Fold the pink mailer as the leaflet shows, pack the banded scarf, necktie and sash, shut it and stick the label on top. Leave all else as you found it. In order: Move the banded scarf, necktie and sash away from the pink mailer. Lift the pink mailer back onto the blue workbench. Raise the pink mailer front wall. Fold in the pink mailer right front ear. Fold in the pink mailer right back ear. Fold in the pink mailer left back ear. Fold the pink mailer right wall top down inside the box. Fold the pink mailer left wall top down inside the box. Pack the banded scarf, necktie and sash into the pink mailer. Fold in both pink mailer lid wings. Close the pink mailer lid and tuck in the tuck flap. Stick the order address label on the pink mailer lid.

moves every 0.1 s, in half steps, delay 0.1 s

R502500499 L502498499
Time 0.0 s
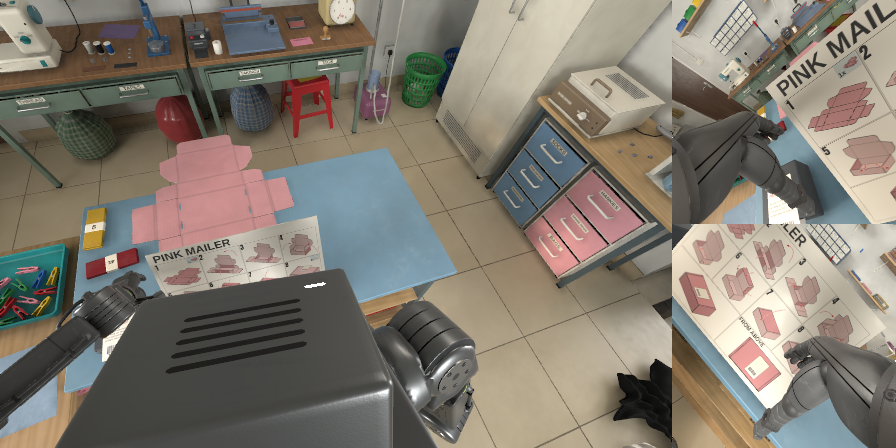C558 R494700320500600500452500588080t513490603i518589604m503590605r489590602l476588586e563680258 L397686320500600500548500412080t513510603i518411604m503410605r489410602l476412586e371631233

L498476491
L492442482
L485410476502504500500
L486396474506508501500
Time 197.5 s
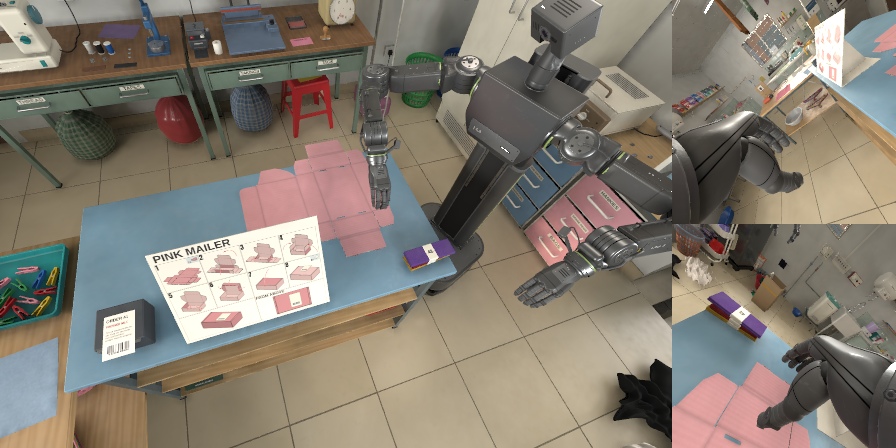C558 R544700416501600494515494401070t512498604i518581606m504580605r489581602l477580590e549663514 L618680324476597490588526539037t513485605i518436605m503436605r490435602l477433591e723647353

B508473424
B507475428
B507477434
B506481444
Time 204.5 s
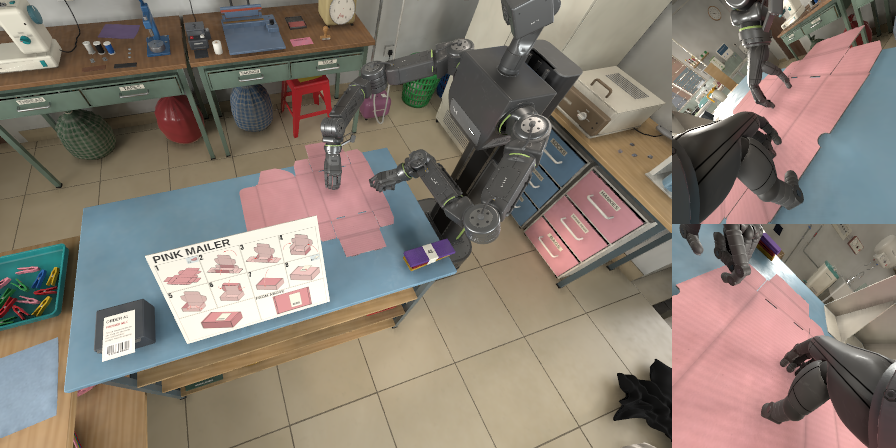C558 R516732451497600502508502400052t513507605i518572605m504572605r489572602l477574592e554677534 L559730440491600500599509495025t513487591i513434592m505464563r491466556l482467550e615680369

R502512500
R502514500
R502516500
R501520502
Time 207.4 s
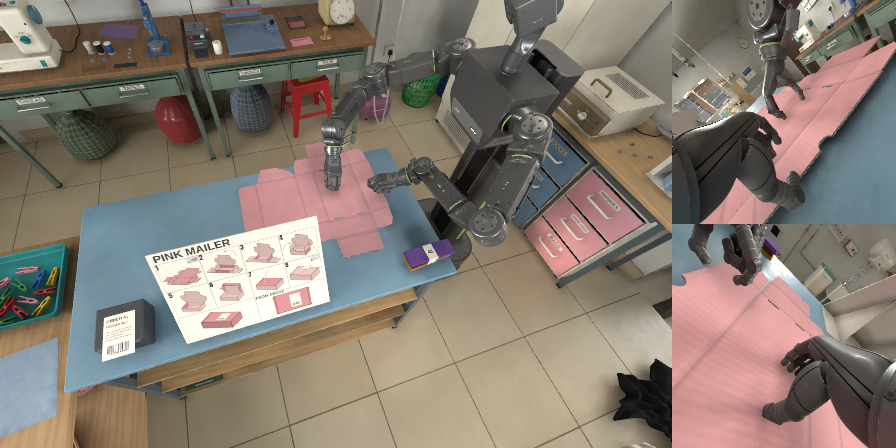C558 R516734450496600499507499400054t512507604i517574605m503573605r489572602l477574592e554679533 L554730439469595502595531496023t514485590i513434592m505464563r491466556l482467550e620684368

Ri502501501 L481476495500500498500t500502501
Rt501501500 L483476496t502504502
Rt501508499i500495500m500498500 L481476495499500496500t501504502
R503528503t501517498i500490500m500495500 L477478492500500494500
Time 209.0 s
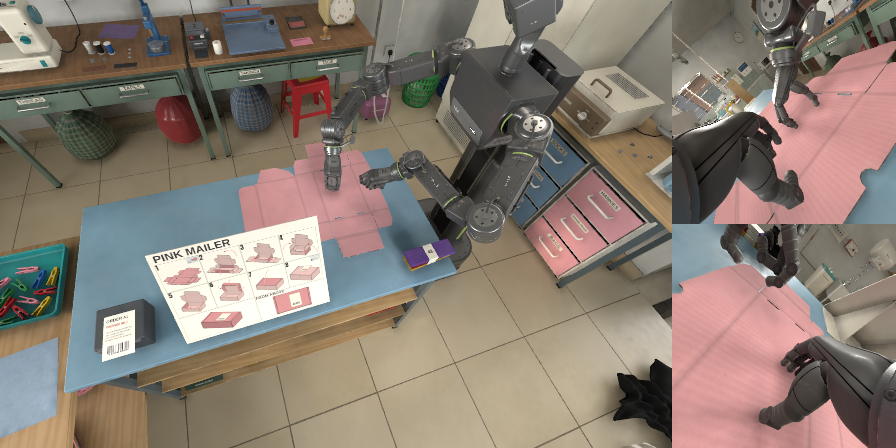C558 R516734450497600499507499400062t513499604i517574605m503573605r489572602l477574592e554678533 L547723437475597501597525496025t513486590i513434592m505464563r491466556l482467550e615678368

Rt500508501
Rt500510501i502496501
Rt500511500m499502501
Rt500511500i502495501m499501501 L516504502500500502500
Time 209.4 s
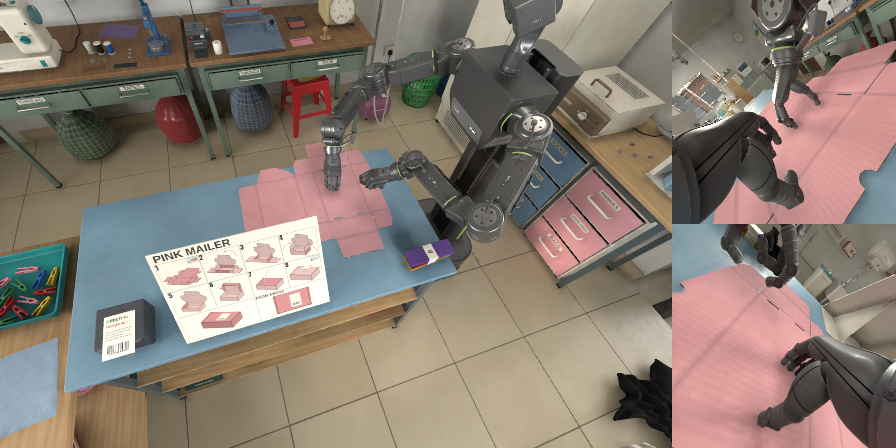C558 R515734451497600498507499400062t512500604i517575605m504574605r489572602l477574592e554679534 L547723437475597501597525496025t513486590i513434592m505464563r491466556l482467550e615678368

Rt500511500i502494501 L549510512500500506500e518514494
Rt500510500m499500501 L566520516500500502500
Rt500509500i502494501 L560530517499500489500
Rt501509500i502494501 L538534512498500475500
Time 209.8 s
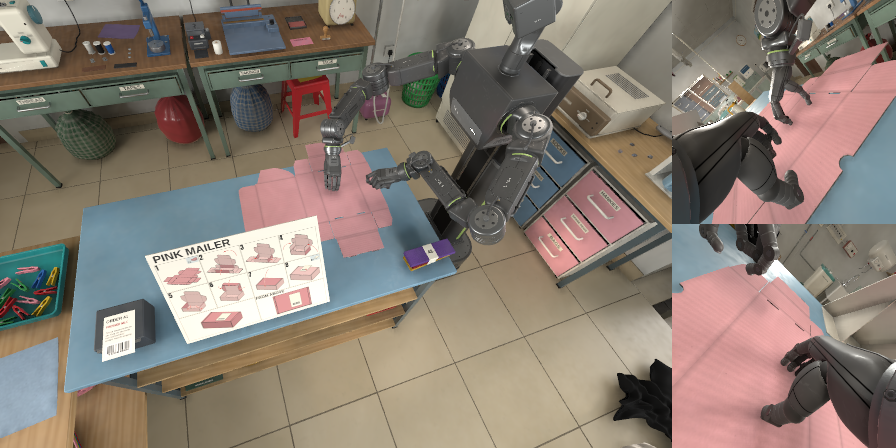C558 R516734450497600498507499400055t512506604i517574605m503573605r489572602l477574592e554679533 L555726439474597501597526496025t513486590i513434592m505464563r491466556l482467550e618681368

Ri502493501m499500501 L521538507500500467500
Rt501506501 L509530504499500471500
hold
L500506500500500492500
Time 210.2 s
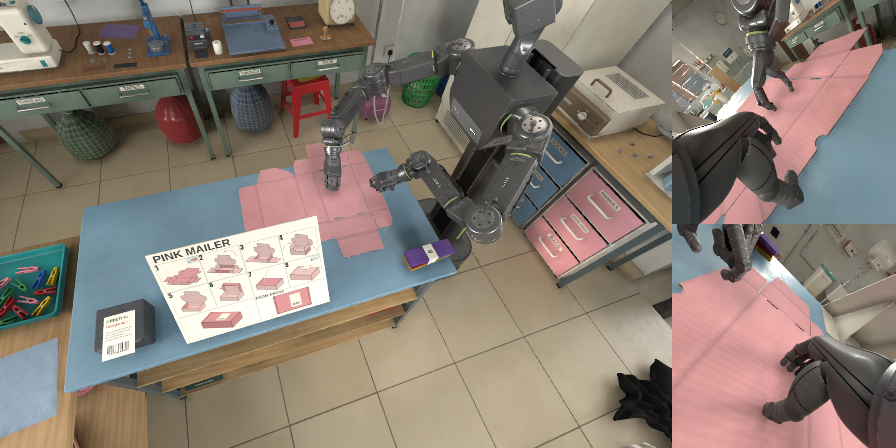C558 R516733450497600498507499400052t512508604i517573606m503573605r489572602l477574592e554679533 L559731440489599500599511496025t513486590i513434592m505464563r491466556l482467550e616681369

Ri502493500
R503528505t501505500
Ri502492500
Rt501504500m500500501 L497506497500502500500
L492518492500504500500
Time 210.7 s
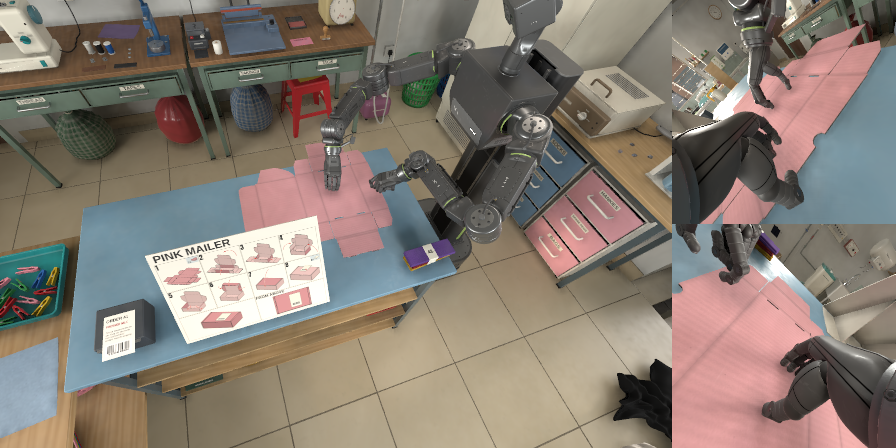C558 R516733450496600499507499400052t512508605i518573605m503572605r489572602l477574592e554679533 L559731440491600501600509496025t513486590i513434592m505464563r491466556l482467550e616681369

Rt501504500i502492500 L488528489
R505528505 L490536489500504500500
Rm499500500 L491530494
Rt501504500i502492500 L490520498
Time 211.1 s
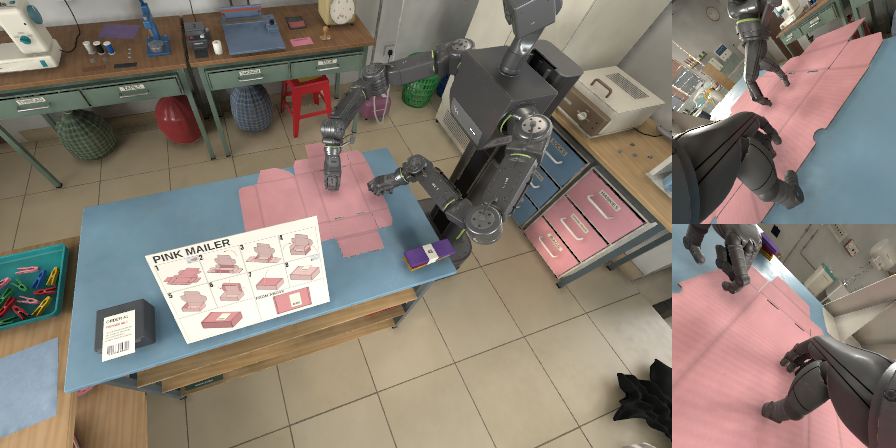C558 R515733450496600499507499400052t512507605i518573605m504572605r489572602l477574592e554679533 L557735438491600501599509494025t513486590i513434592m505464563r491466556l482467550e617682369

L486508497e493496502
Ri502491500 L484502498
Rt502503500 L484500496
Ri502491500 L481502495t499499500
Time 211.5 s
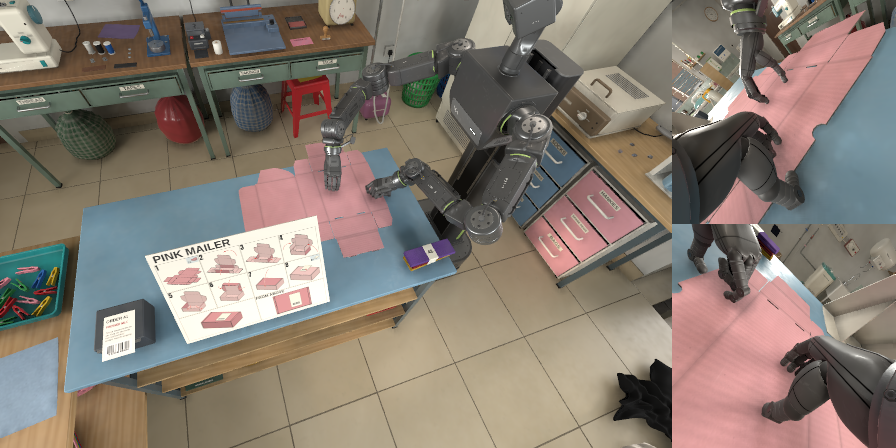C558 R516734450496600499507500400052t512507605i518573605m503572605r489572602l477574592e554679533 L556737438491600501599509493026t514488591i513434592m505464563r491466556l482467550e616682369

L483502496
R503530505 Lt498496499
L488502499500500508500
Rt503503500 L490496500501500521500t497493498
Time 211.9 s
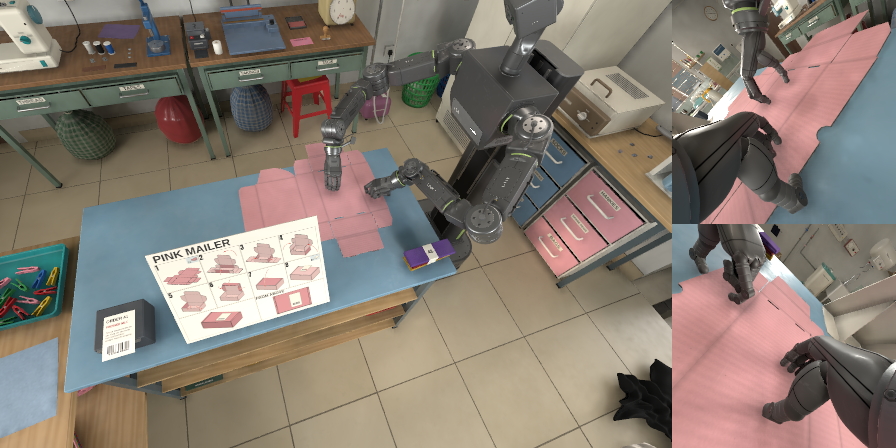C558 R516734450496600499507500400052t511507604i518572605m502572605r489572602l477574592e554679533 L555737437492600501599508493030t516491592i513434592m505464563r491466556l482467550e616681369

Rm501501501 L490490498500500531500t497492498
R502530507t504503500 L490482498501498535500t497491497
Ri501492501 L488476499501500529500t496490496
Ri501493501m501501501 L484470498501500521500
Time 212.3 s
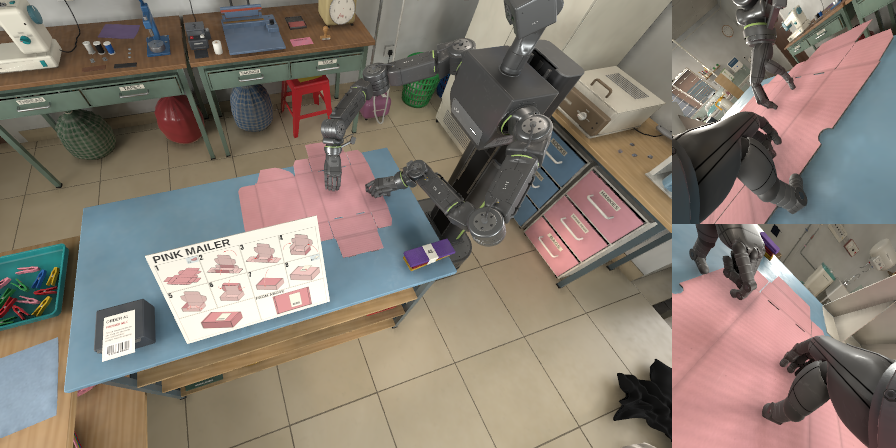C558 R516734450496600499507499400051t512507604i518571605m503572605r489572602l477574592e554679533 L554735437478598501597522493030t516491592i513434592m505464563r491466556l482467550e620684368

L482470498t496490496
L480474497t497494497
Ri501494501 L486474497t501502501e491480496
Rt502501501m501502501 L486474497t502505502
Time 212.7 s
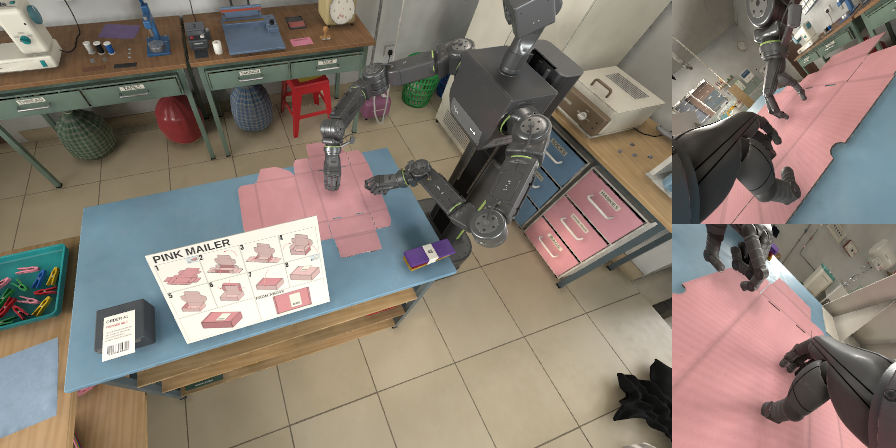C558 R515734450496600499507499400051t514508604i518571605m503572605r489572602l477574592e554679533 L552730437470595502595531493020t512481588i513434592m505464563r491466556l482467550e621683367

R505528505i501495501 L484476496
R505528505 L480478497501500496500
Rt501500500i501495500 L477480494500500494500
Ri501496500m500502500 L475480494500500492500
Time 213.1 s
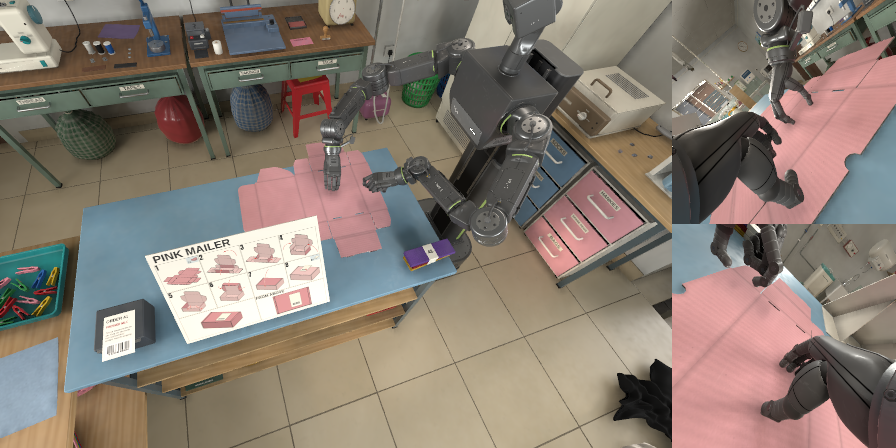C558 R515733450497600499507499400051t514508605i518570606m504572606r489572602l477574592e554679533 L549726436470595502595530493024t514486590i513434592m505464563r491466556l482467550e618679367

L479486495500500492500
L488490497
Rt501500500i501497500
hold
